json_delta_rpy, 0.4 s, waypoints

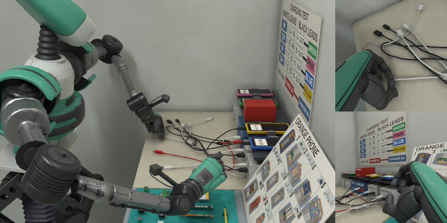R 535 -112 123, 14 90 -41, 70 20 69, 6, tips 17 31 106, 18 62 108, 6 43 74, -10 40 66, -21 39 60. L 357 334 4, 34 -9 -94, -3 -100 8, 0, tips 18 -38 106, 19 -51 108, 7 -45 63, -10 -43 56, -22 -42 51. Base. Camera 503 -1185 714, -8 93 -36, 100 8 -2

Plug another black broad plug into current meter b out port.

{"right": {"position": {"x": -0.1, "y": -0.5, "z": 0.8}, "thumb": {"thumb_x": 0.0, "thumb_y": 0.4, "thumb_z": 0.3}, "index": {"index_x": -0.3, "index_y": 0.3, "index_z": 0.4}, "middle": {"middle_x": 0.3, "middle_y": -0.2, "middle_z": -0.4}, "ring": {"ring_x": -0.1, "ring_y": -0.4, "ring_z": -0.3}, "little": {"little_x": 0.2, "little_y": 0.0, "little_z": 0.0}}, "left": {"position": {"x": -20.1, "y": 4.6, "z": -1.4}, "rotation": {"roll": 0.1, "pitch": 1.8, "yaw": 8.4}, "thumb": {"thumb_x": 0.1, "thumb_y": -5.3, "thumb_z": -3.0}, "index": {"index_x": 1.0, "index_y": 5.1, "index_z": -3.1}, "middle": {"middle_x": 0.0, "middle_y": 0.2, "middle_z": 0.1}, "ring": {"ring_x": -0.4, "ring_y": 0.7, "ring_z": 0.4}, "little": {"little_x": 0.7, "little_y": 0.9, "little_z": 1.0}}, "base": {"forward": -0.1, "left": 0.0, "turn_left": 0.0}}
